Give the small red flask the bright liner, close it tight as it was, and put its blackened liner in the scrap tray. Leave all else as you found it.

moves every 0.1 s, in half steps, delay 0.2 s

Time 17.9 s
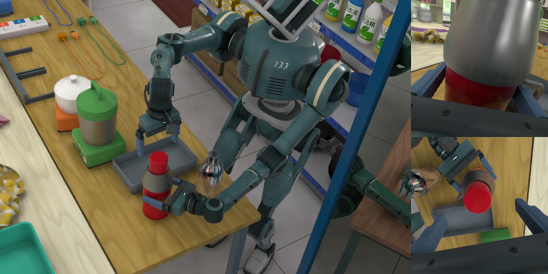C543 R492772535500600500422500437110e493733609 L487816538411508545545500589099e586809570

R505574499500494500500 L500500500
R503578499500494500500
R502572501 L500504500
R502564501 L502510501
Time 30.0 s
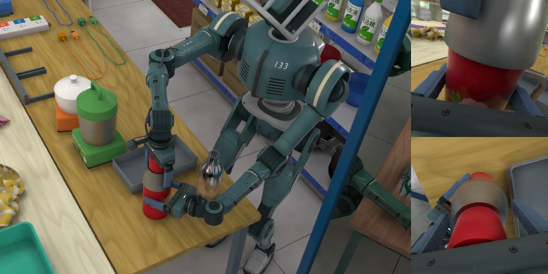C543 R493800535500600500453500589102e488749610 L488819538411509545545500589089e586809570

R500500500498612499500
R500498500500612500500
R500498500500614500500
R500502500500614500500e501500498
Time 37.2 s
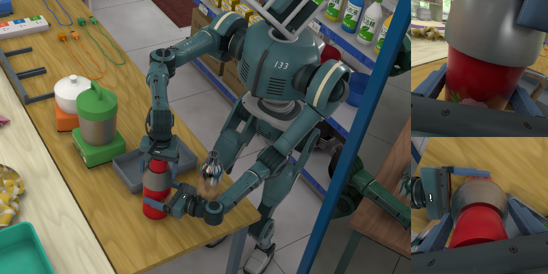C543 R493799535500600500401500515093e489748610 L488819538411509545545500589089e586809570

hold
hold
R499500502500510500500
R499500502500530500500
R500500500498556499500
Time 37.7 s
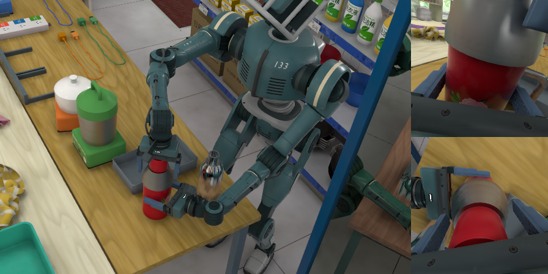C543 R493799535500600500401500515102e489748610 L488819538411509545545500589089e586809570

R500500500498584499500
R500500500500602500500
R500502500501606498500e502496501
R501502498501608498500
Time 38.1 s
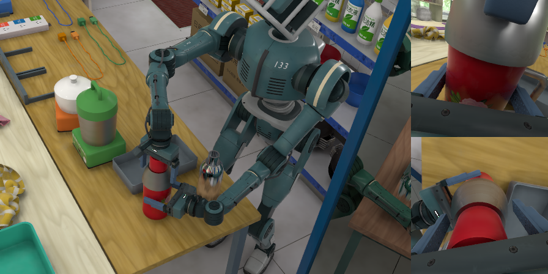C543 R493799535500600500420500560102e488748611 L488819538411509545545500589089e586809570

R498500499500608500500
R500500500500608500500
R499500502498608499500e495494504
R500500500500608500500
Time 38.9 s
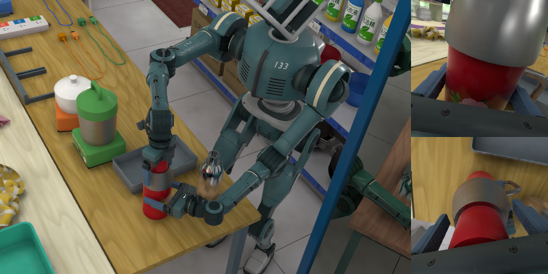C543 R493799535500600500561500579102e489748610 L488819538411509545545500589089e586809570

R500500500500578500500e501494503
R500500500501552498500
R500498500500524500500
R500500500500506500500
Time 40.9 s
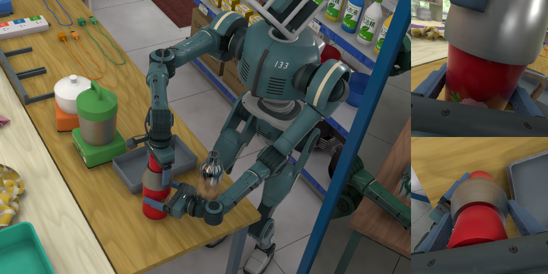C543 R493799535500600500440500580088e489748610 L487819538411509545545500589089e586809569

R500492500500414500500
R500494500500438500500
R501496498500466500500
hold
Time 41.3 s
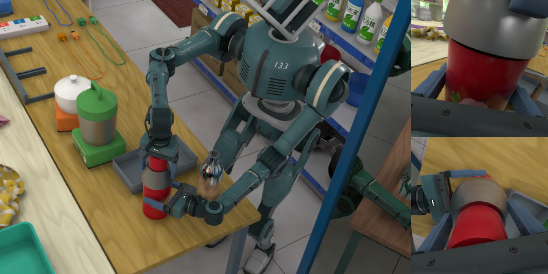C543 R493797535500600500403500524088e488747610 L488819538411509545545500589089e586809570

hold
R500500500
R500498500 L500500500500500500511
R500484500
R500468500
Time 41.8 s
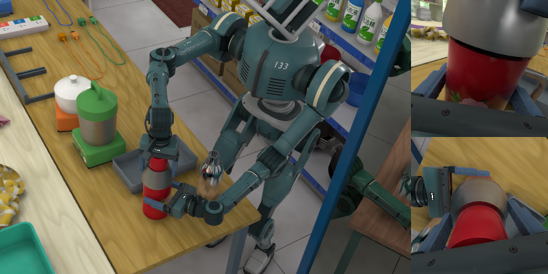C543 R493797535500600500401500514088e489747610 L488819538411509545545500589089e586809570

R502450501500508500500
R502436501500518500500
R500420500500528500500
R499412502500532500500
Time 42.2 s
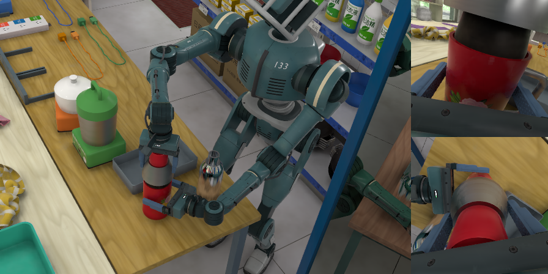C543 R493791535500600500401500516088e489744610 L488819538411509545545500589100e586809570

R490414510500534500500e512450500
R476420521500536500500e500452512 L503500499
R455436539500534500500 L517500491
R437454554500530500500 L532498484
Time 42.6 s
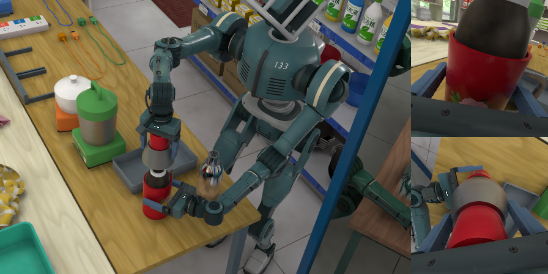C543 R492775535500600500406500535088e492735609 L488819538411509545545500589100e586809570

R426468561501528498500 L539486481
R422474564501526498500 L536468481
R424476565500526500500 L522446490
R424476565502526501500e465488556 L505430499
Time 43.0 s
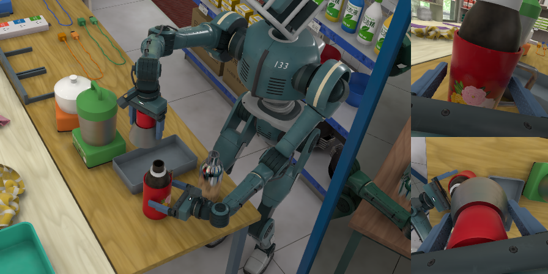C543 R480762546500600500419500559088e485730618 L493818536411509545545500589100e589811569

R423476566502524501500e470486552 L490424506501500503500
R424476565500524500500e473490547 L481424510501500505500
R429478559500522500500e479492541 L470430515503500506500e486486492
R435482553500520500500e486492533 L464438519504500509500e488486489
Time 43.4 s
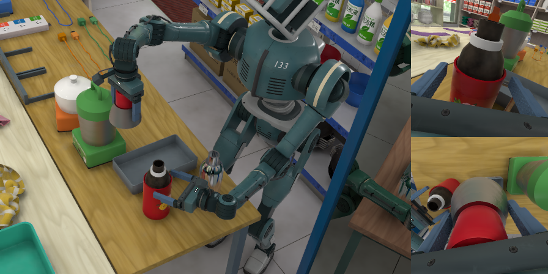C543 R463757560500600500432500573088e477728629 L495805534411508545545500589100e589811569

R452486539500516500500 L468452516504500509500e492488491
R469490526500510500500 L474466513505500507500e494492490
R486496513502504501500 L487482506e500496493
R496498502502502501500
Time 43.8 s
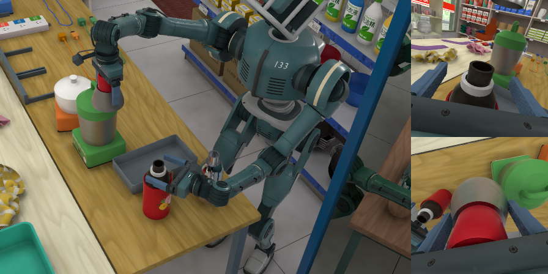C543 R450753571500600500443501582088e473727637 L488791538411502545545500589100e586808568

hold
hold
L500500500500500500460
R500500500 L500500500500500500460
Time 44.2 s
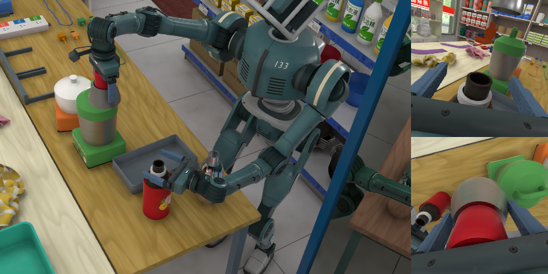C543 R448753572500600500445500584088e473726637 L487789539411500545545500589100e586807567

L500500500500500500460
L500500500500500500460
L500500500500500500460
L500500500500500500465
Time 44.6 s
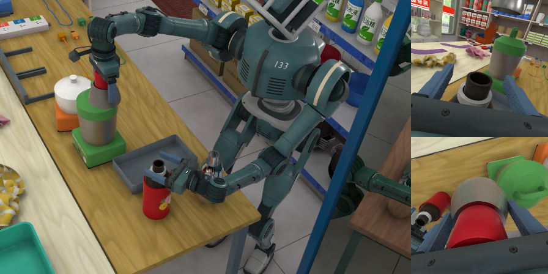C543 R448753572500600500445500584088e473726637 L487789539411500545545500589076e586807567

hold
hold
hold
hold
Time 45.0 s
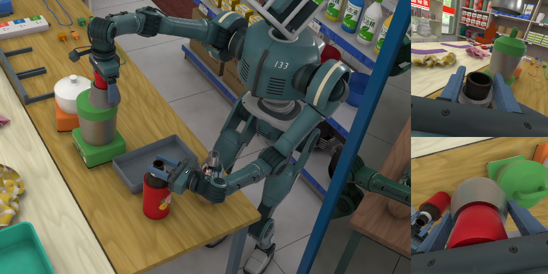C543 R448753572500600500445500584088e473726637 L487789539411500545545500589045e586807567

L500498500
L500484500499500502496
L500464500
L500438500
L499422502
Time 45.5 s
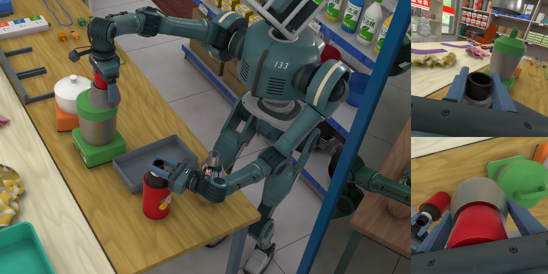C543 R448753572500600500445500584088e473726637 L487789539411500545545500589035e586807567

L499414502
L500412500
L502412501
L501412503
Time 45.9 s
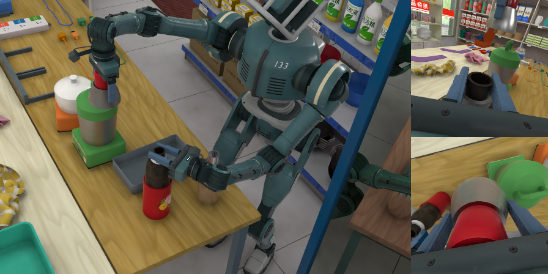C543 R448753572500600500445500584088e473726637 L487773539411500545545500589035e583803564

L500412512500504500500
L497414529500510500500
L492436558499520502500e486466480
L491464585501530503500e489480491
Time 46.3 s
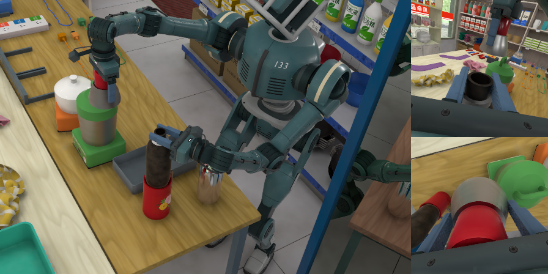C543 R448753572500600500445500584088e473726637 L487755540411500546546500589035e579796559

L494492598502528501500e498502503
L498512605500520500500e511522509
L506534598500504500500e528550519
L513548590500488500500
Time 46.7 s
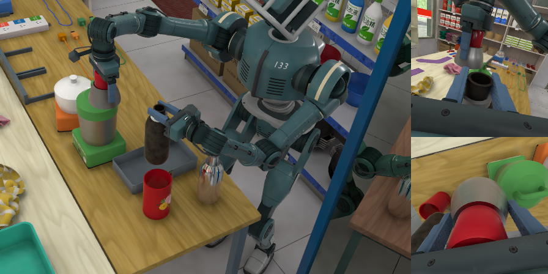C543 R448753572500600500445500583088e473726637 L485746556421500561561500579035e577792558

L517556583500478500500
L520558581500474500500
L521560579500472500500
L522558575500472500500e558564572
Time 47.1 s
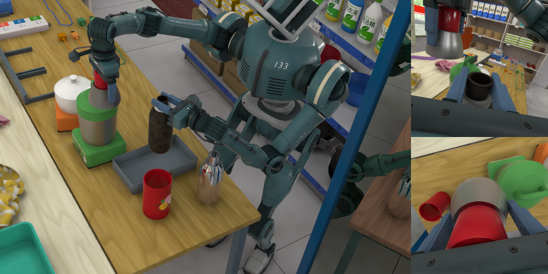C543 R448753572500600500445500584088e473726637 L487753573419500558558500581035e584806566

L519560564500476500500e564550546
L515560550500482500500e563536522
L510552531500490500500e549524512
L505538512e529514505
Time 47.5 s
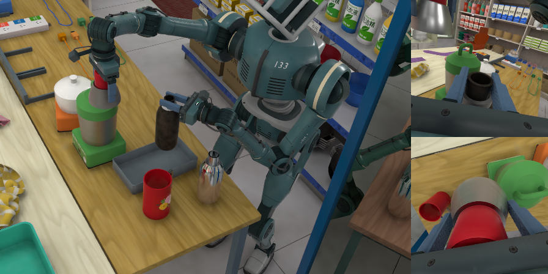C543 R448753572500600500445500584088e473726637 L492767591407500538538500593035e596819580

L502522501e513506501
Le504502500
L500498500500498500500
hold
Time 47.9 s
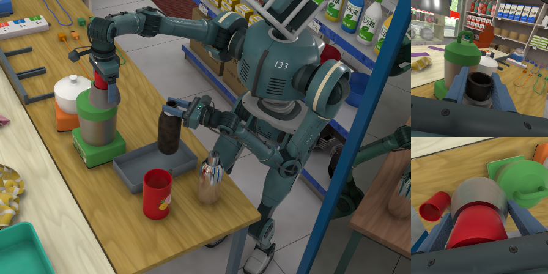C543 R448753572500600500445500584088e473726637 L493776595406500533533500594035e604823582

hold
L500514500
L500532500
L500550500e529508494
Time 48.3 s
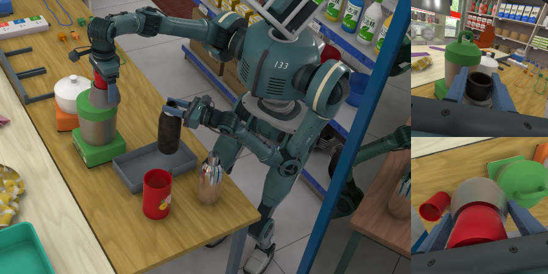C543 R448753572500600500445500584088e473726637 L493776595405500533533500595035e604823582

L501556498501500498500
L501550498
L502534501
L502516501
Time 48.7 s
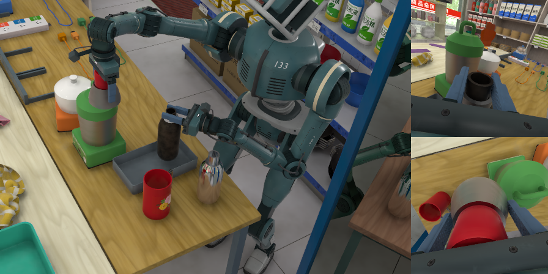C543 R448753572500600500445500584088e473726637 L493785595405500533533500595035e609825582

hold
hold
hold
L500502500
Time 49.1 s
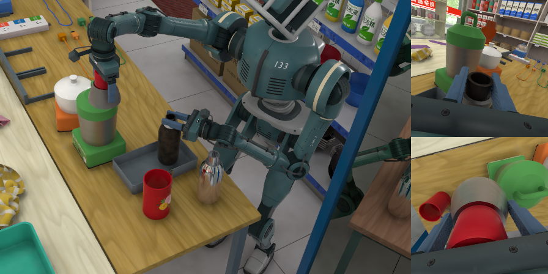C543 R448753572500600500445500584088e473726637 L493790595405500533533500595035e612825582

L500506500
L500510500
L500500500
hold
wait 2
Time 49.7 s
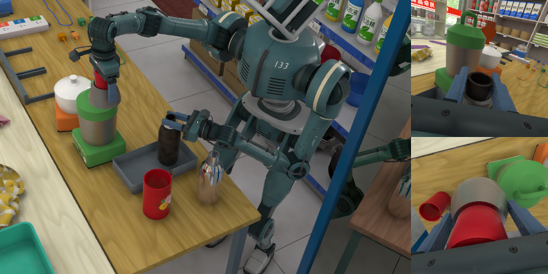C543 R448753572500600500445500583088e473726637 L493790595406500533533500594035e612825582

hold
hold
L500500500500500500524
hold
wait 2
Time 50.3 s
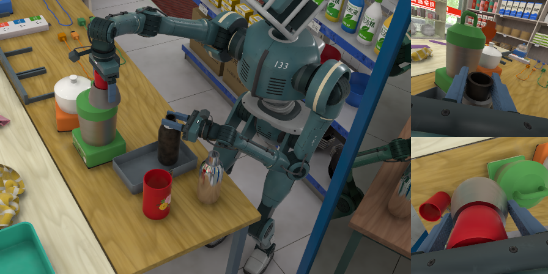C543 R448753572500600500445500584088e473726637 L493790595405500533533500595040e612825582

hold
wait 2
L500506500
L500512500
L502516501
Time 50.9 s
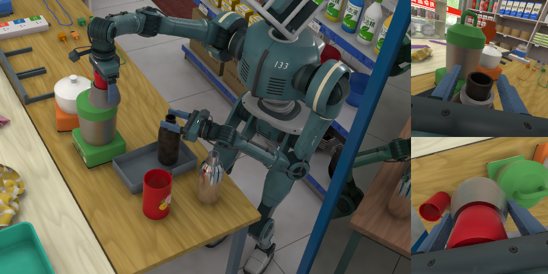C543 R448753572500600500445500584088e473726637 L493790595405500533533500595059e612825582

L502514501498500499500
hold
hold
hold
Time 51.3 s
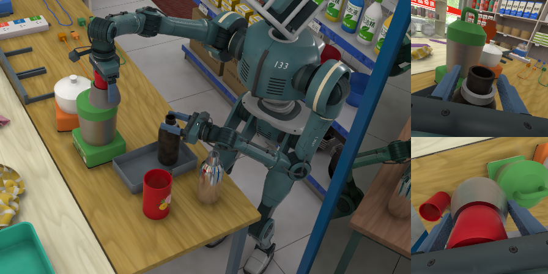C543 R448753572500600500445500584088e473726637 L493793595405500533533500595059e613826582

L500500500500500500486
hold
hold
hold
L500492500
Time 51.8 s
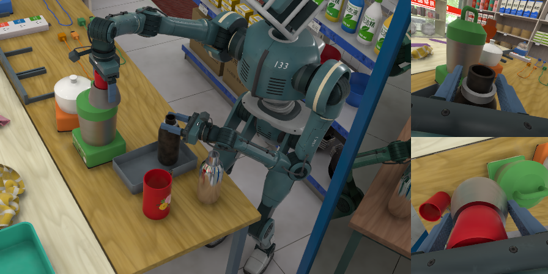C543 R448753572500600500445500584088e473726637 L493793595405501533533500595049e613826582

L500476500
L500458500500500500497
L500450500
L504444493
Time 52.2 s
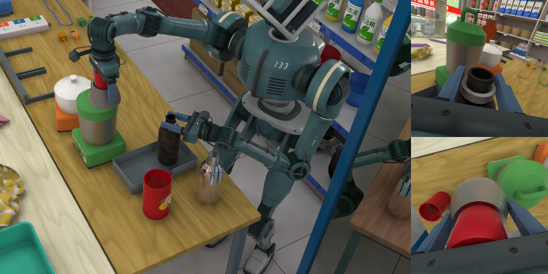C543 R448753572500600500445500584088e473726637 L493791595406501533533500594048e612825582

L514432483499502502500
L531432462e482492487
L550444437500502500500e502494473
L563458423502502501500
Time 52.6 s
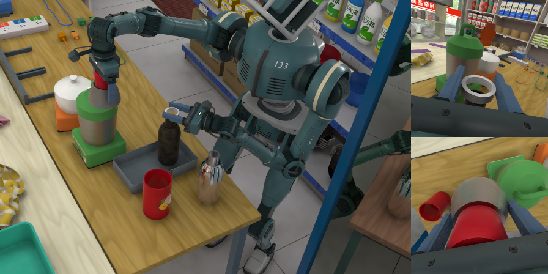C543 R448753572500600500445500584088e473726637 L494781594406501533533500594048e607824581

L570466418
L576476419
L582492425
L586512434500496500500
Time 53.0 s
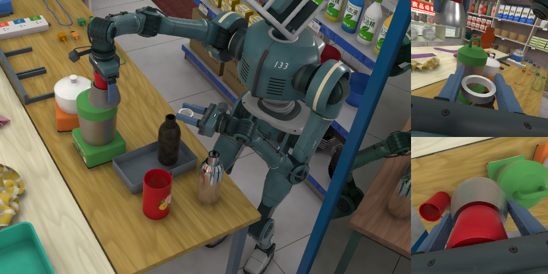C543 R448753572500600500445500584088e473726637 L505770580406500534534500594048e610822573

L591530442500492500500
L592542449500490500500
L591550453500488500500
L588554456500488500500e608498541
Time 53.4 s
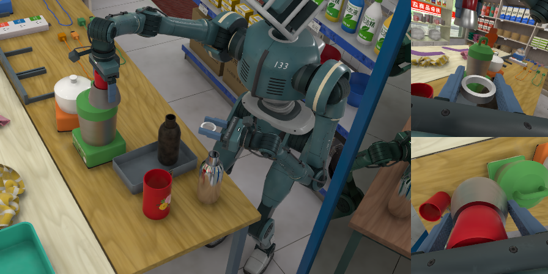C543 R448753572500600500445500584088e473726637 L526771563405500532532500595048e627823568

L583552460500490500500e597494544
L568542465502492501500e573494542
L549532475502494501500
L528520484500496500500
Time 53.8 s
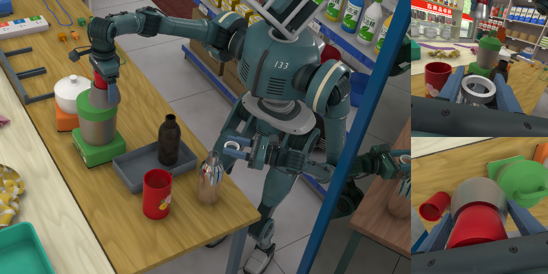C543 R448753572500600500445500584088e473726637 L545781554403500524524500597048e649823576

L511510493
hold
hold
hold
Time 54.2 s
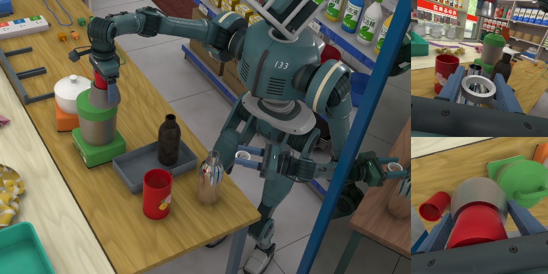C543 R448753572500600500445500584088e473726637 L552786550402500521521500598048e656822581

L485500503
L468498507
L448498510500498500500
L434498511
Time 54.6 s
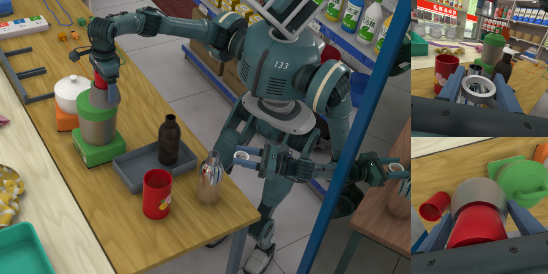C543 R448753572500600500445500584088e473726637 L550786550402500521521500598048e655822580

L429500512
L431500511
L447500509
L465500505
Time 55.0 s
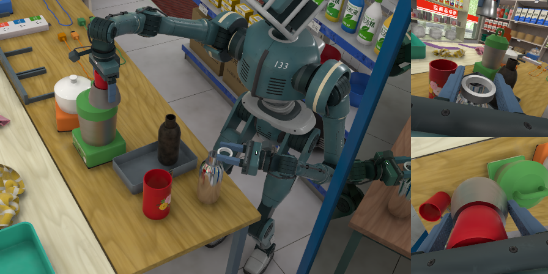C543 R448753572500600500445500584088e473726637 L536785553402500520520500598048e645824577

L484502504
hold
L500500500
hold
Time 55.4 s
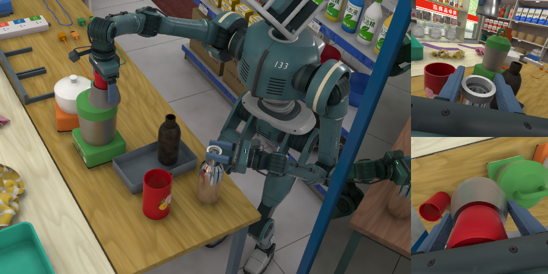C543 R448753572500600500445500583088e473726637 L529785554402500520520500598048e638825575

hold
L500502500
L500506500
L500510500
L500510500
L500510500
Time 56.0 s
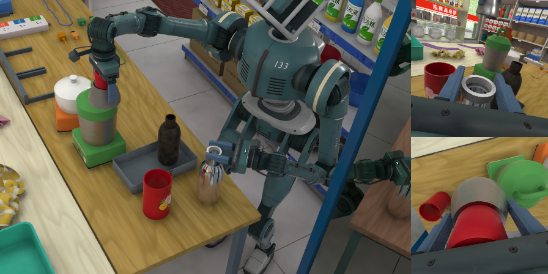C543 R448753572500600500445500584088e473726637 L529786554402500520520500598048e638825575

L498512499
L498512499
L500510500
L502510501
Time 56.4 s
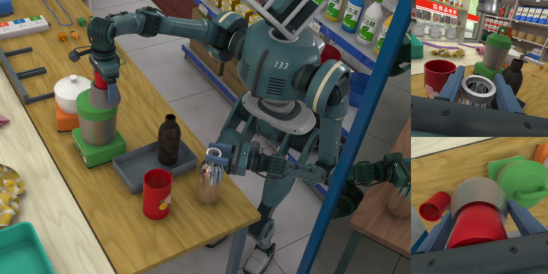C543 R448753572500600500445500584088e473726637 L529788554402500520520500598048e639825576

L500512500
L500512500
L500512500
L500512500
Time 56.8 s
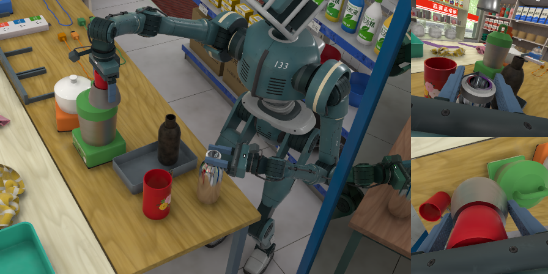C543 R448753572500600500445500584088e473726637 L529791554402500520520500598048e640825578

L500512500
L500510500
L500510500
L500512500
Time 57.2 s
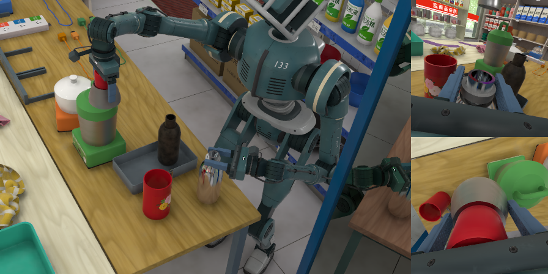C543 R448753572500600500445500584088e473726637 L529793554402500520520500598048e640826579

L500512500
L500500500
hold
hold
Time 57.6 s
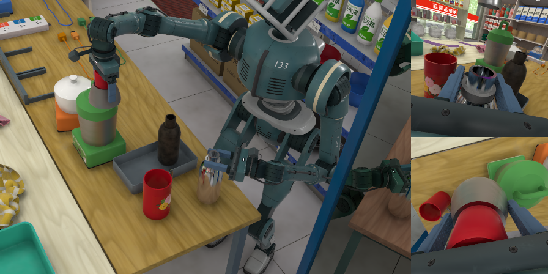C543 R448752572500600500445500584088e473726637 L529795554402499520520500598048e641826579

hold
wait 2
L500500500500500500508
hold
hold
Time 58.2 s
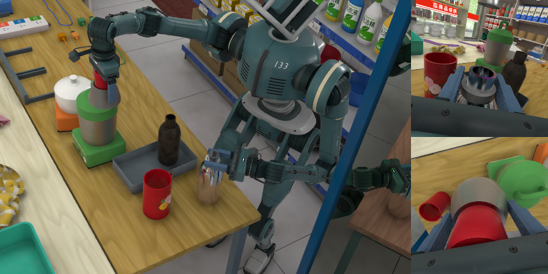C543 R448753572500600500445500584088e473726637 L529795554402500520520500598048e641826579

hold
L500498500
L502490501
L502482501
L502486501
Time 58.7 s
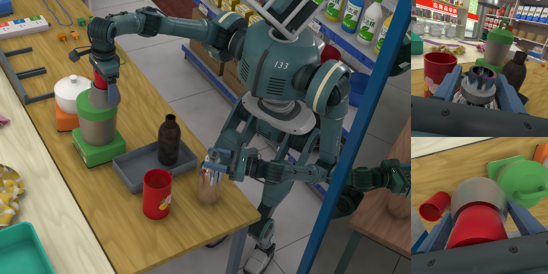C543 R448753572500600500445500584088e473726637 L529795554402500520520500598056e641826579

hold
hold
hold
L500500500500500500477
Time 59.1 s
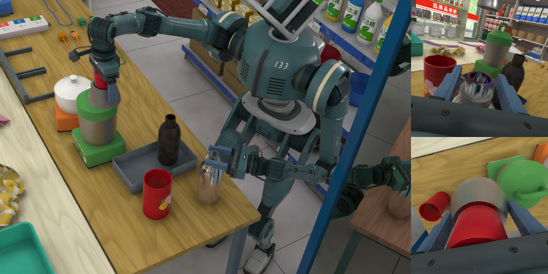C543 R448753572500600500445500584088e473726637 L529792554402500520520500598056e640826578

hold
hold
hold
hold
hold
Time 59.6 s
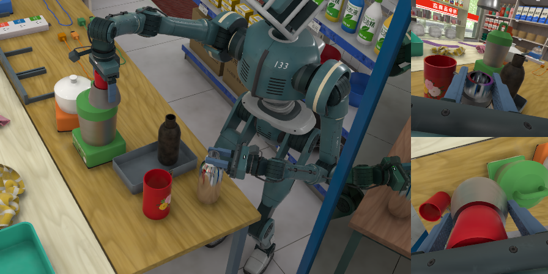C543 R448753572500600500445500584088e473726637 L529792554402500520520500598035e640826578

L500490500500500500496
L500472500
L497446498
L492420498500498500500
L481404494500494500500
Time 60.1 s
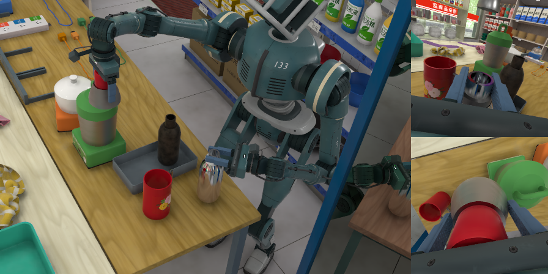C543 R448753572500600500445500584088e473726637 L529791554402500520520500598035e640825577

L468398491500488500500
L454400488499484502500e401480464
L443406483499480502500e371480493
L436412479499478502500e347476521
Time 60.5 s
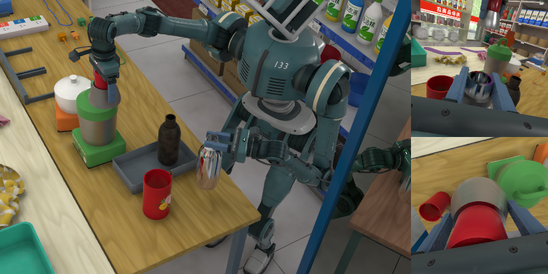C543 R448753572500600500445500584088e473726637 L525771553401501516516500599035e629822567

L434414478500478500500e346462531
L431424476e379448509
L425440473502506501500
L428464473502520501500
